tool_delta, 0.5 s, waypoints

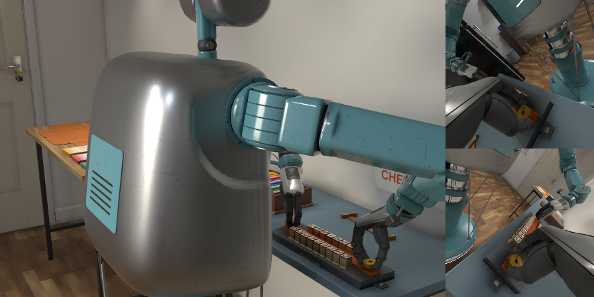R 307 542 1139, -1 100 1, -57 -2 82, 23, tips 15 28 124, 24 65 126, 6 66 125. L 164 543 1393, 1 100 -3, -13 3 99, 22, tips 15 -28 124, 24 -65 126, 7 -65 125. Base. Camera 589, -1 24 97, 100 3 0

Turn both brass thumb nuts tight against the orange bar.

R499501501500498580485t500510498i499495499m500496499 L501500501499503574485t501490498i499506498m500505499 B500500500
